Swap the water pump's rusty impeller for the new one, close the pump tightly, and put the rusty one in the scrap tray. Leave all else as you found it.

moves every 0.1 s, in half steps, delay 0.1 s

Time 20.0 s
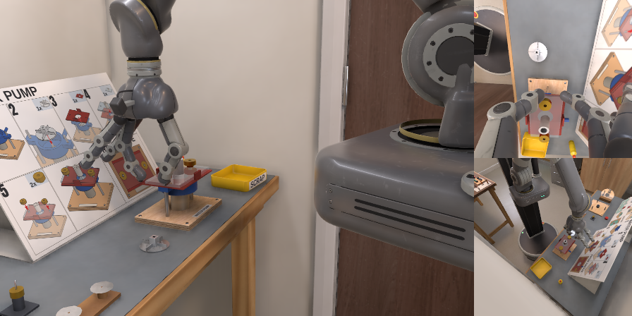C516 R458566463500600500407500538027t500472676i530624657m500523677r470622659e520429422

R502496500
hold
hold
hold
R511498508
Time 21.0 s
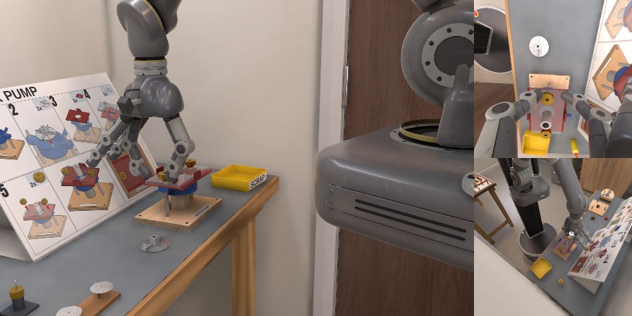C516 R463566466500600500408500538034t500468677i530624657m500525678r470622659e521429424

R502498537t500506498
R506498527t500507498
R529500507t500507498
R549500483t500503499
R532498475t500500501
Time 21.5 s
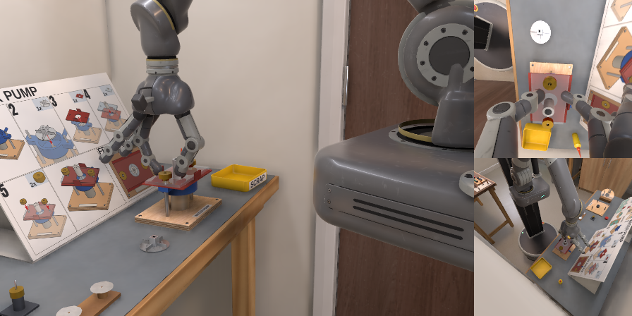C516 R469566471500600500407500538028t500474675i530624657m500525678r470622659e524428426

R502498476t500499501
R484502475
R480502471t500499500
R491500464m500498500
R501500466
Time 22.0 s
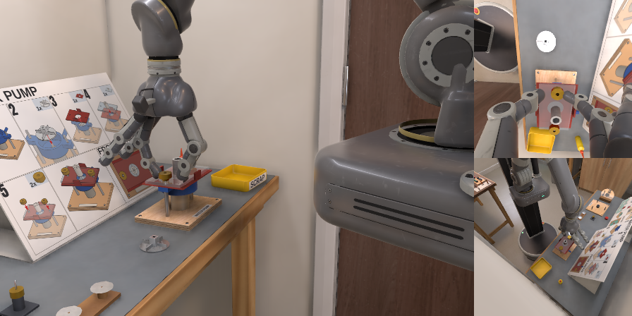C516 R468566464500600500407500538034t500472676i530624657m500530679r470622659e524427423

R507500467m500494499
R502502474m500492499
R462500500m500492499
R425500527e451532513
R449502530m500501500
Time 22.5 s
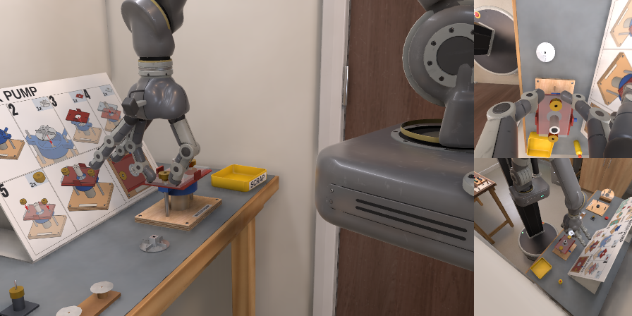C516 R463566461500600500407500538028t500472676i530624657m500524678r470622659e523427421

R499502522
R525496522t500501500
R530498529
R519498535t500503499
R508498538t500506499
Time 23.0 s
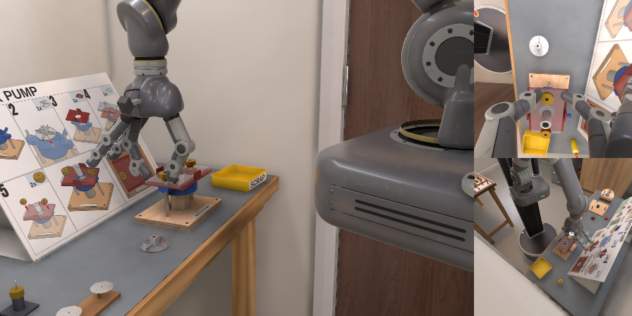C516 R463566467500600500408500538034t500467677i530624657m500525678r470622659e521430424

R503500535
R506500527t500509498
R530498505t500508498
R551498484
R534498475t500499500
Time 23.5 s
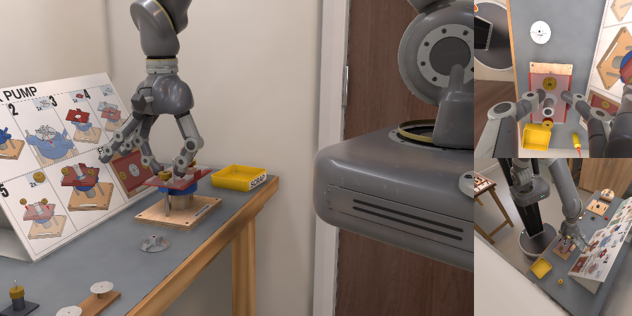C516 R469566471500600500407500538026t500475675i530624657m500525678r470622659e524428425

R502500476
R482502475t500497501
R482500471
R491500466
R502500464m500496499
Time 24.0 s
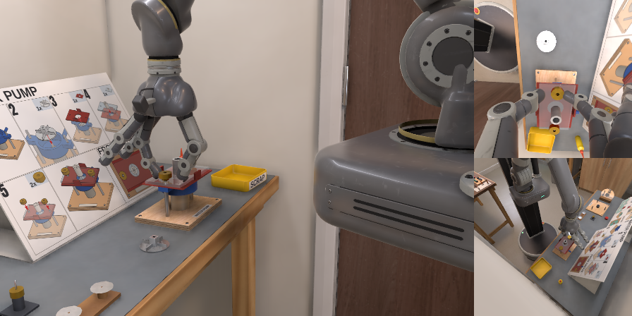C516 R468566465500600500407500538033t500473676i530624657m500530679r470622659e524427423

R507500467m500494498
R502500474m500493498
R461500502m500492498
R427500527m500496499
R449502530m500500501
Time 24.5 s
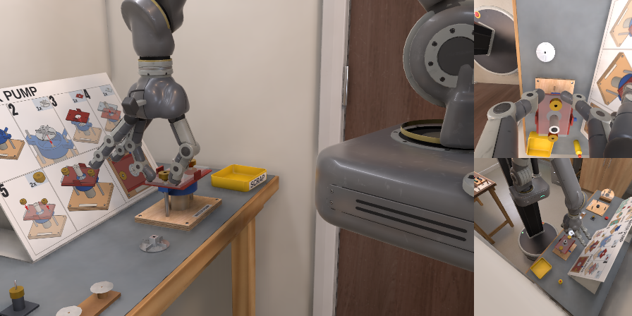C516 R460566462500600500407500538027t500472676i530624657m500523677r470622659e520429422

R497500522m500502501
R525496522
R530500529
R521500536t500503499
R510498540
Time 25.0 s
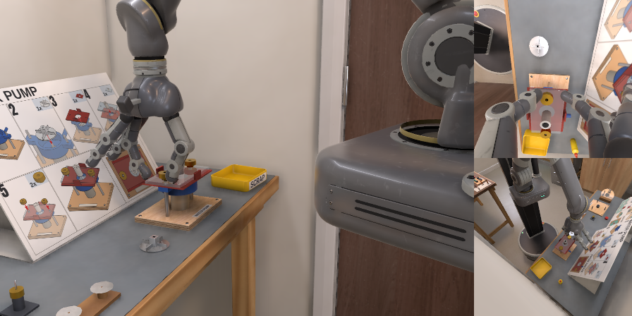C516 R463566466500600500408500538034t500468677i530624657m500525678r470622659e521430424

R504498537t500507498
R506500529t500508498
R529498507t500508498
R551498484
R541498482t500499500
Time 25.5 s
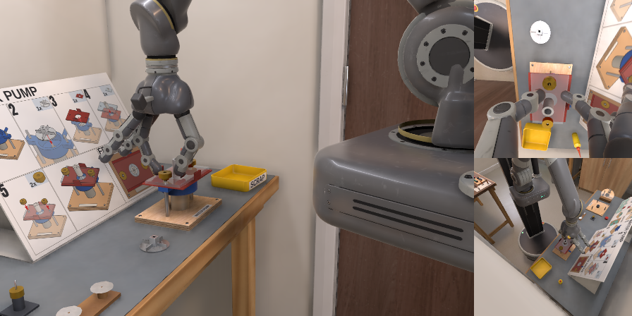C516 R468566472500600500407500538027t500474675i530624657m500525678r470622659e522430427

R515500494
hold
hold
R493498491
R487500480
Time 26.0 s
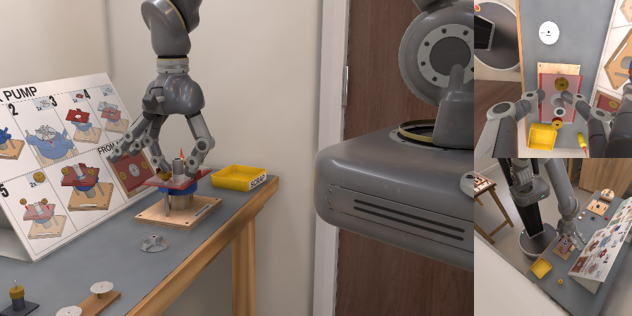C516 R471566470500600500407500538028t500473675i530624657m500525678r470622659e525427425

R482500475
R482500471
R491500466
R504500464m500496499
R509500467
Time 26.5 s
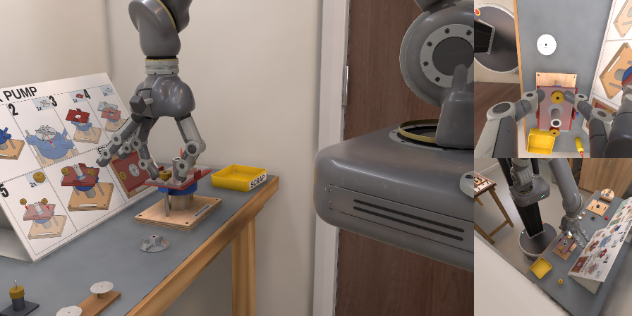C516 R467566463500600500407500538034t500473675i530624657m500530679r470622659e524427422

R502500476m500493498
R461500502m500492498
R427500527m500496499
R451502531m500501500
R499500522
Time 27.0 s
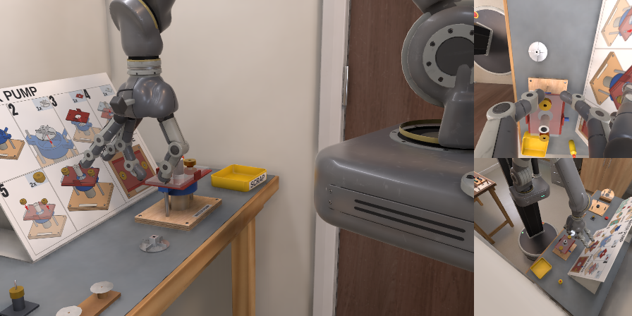C516 R458566463500600500407500538027t500472675i530624657m500523678r470622659e520429422

R525496520
R530500529
R520500538t500502500
R510498540
R504498537t500507499
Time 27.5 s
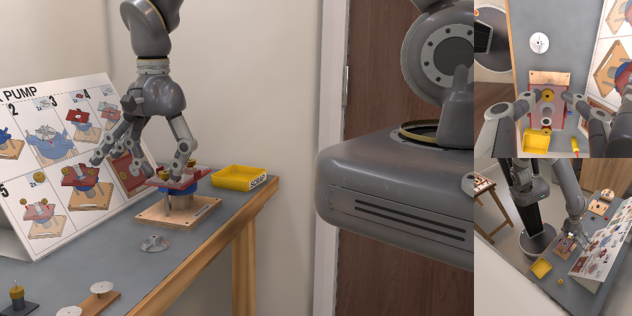C516 R464566469500600500408500538035t500467677i530624657m500525678r470622659e521430426

R508500528t500509498
R529498507
R551498484
R534498475t500499500
R502500476
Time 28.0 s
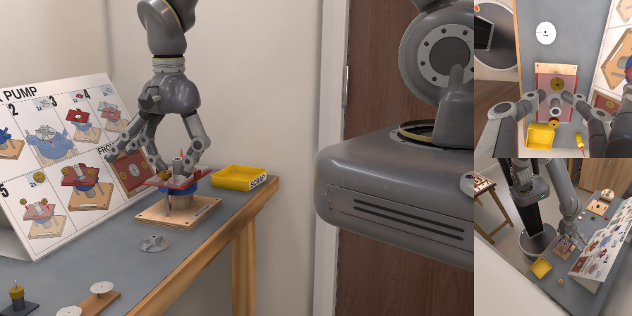C516 R471565469500600500407499538027t500475675i530624657m500525678r470622659e526427425

R482502475
R482500471
R493500467
R501500466
R507500467m500494499
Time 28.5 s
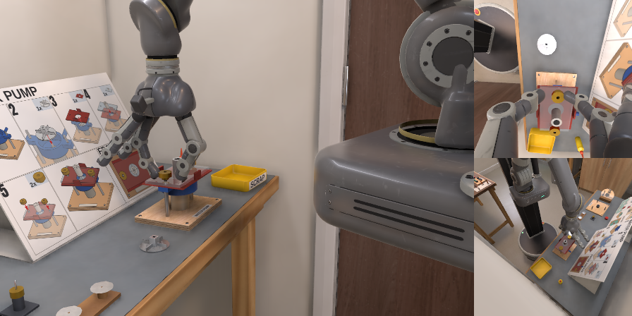C516 R468566463500600500407500538034t500473675i530624657m500531679r470622659e525427423

R502500474m500492499
R461500502m500493499
R425502527m500497500
R449502530m500501500
R497500522m500502500
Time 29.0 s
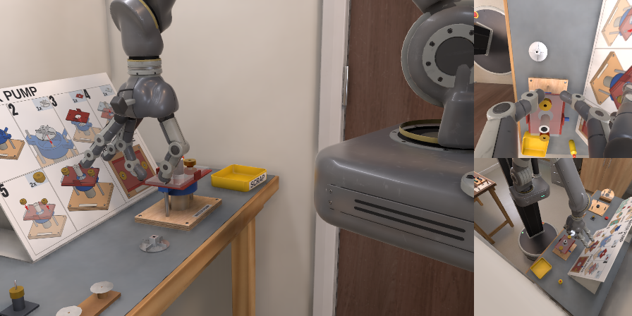C516 R458566463501600500407501538027t500473675i530624657m500524678r470622659e519430423

R525496520m500502500
R532498525502502502500
R532500525502512500500t500499501
R538500526502526498500
R522500516500554500500e496496485
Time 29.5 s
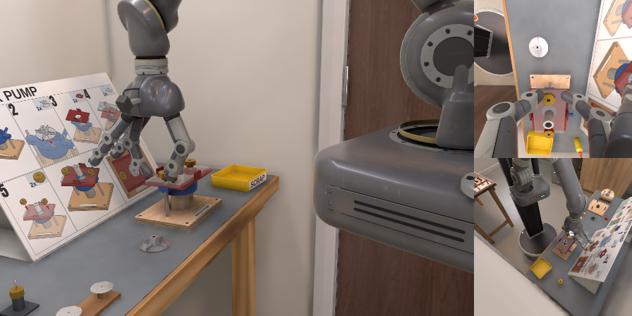C516 R464566466500600500411500545031t500471676i530624657m500525678r470622659e522429423

R506500501500580500500
R499500494500590500500
R500500498500592500500
R500500500500584500500
R500500498500570500500
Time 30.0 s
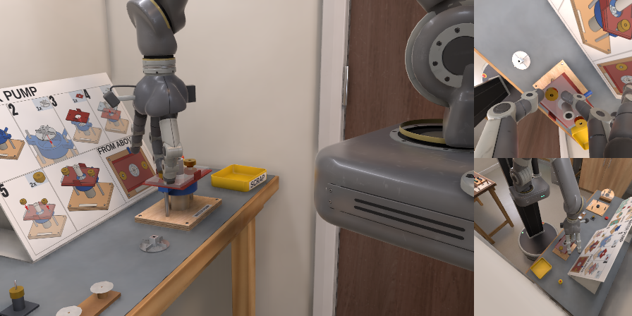C516 R466566467500600500468500595030t500472676i530624657m500525678r470622659e519429419

R502500500500540500500
R502500502500514500500
hold
hold
hold
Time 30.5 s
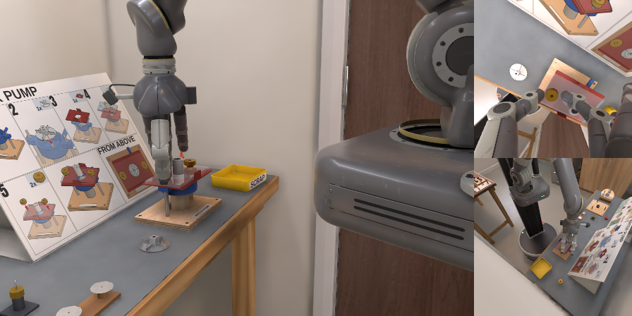C516 R466566467500600500493500600030t500472676i530624657m500525678r470622659e517429416

hold
hold
R500498500500498500500t500506499m500495500r500503497
hold
Rt500506500m500495500
R500500500502498500500t500500499m500495500r500503497
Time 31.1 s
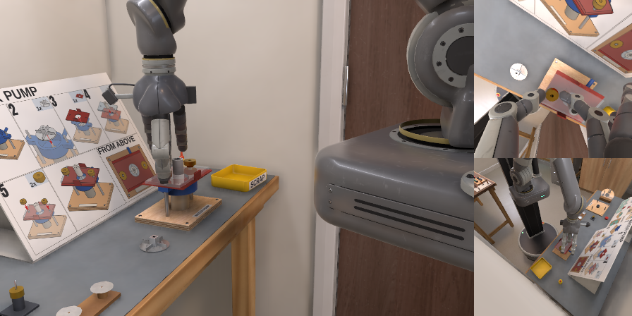C516 R466566466500600500492500600023t500475676i530624657m500521678r470621660e517429416

R500500502502494500500t500499500m500495500
R502500502500486500500t500504499m500496499r500503497
R500500500498448500500t500510497i500495505m500491496r500500499
R500498500500406500500t500515495i500493506m500485493r500496503
R500498500500390500500i500493506m500483493r500494505
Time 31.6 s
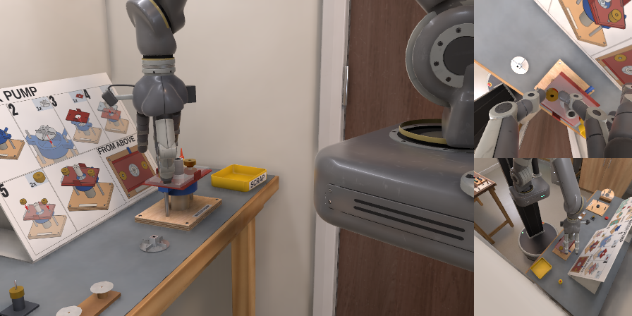C516 R465566466500600500464500593021t500475676i530622659m500519678r470618663e518429418

R502498500500388500500i500492506r500495504
R500496500500388500500i500492506r500496503
R500496500500390500500i500492506r500496502
R497498495500392500500i500492505m500482493r500497502
R497498493500392500500t500509497i500493504r500498501
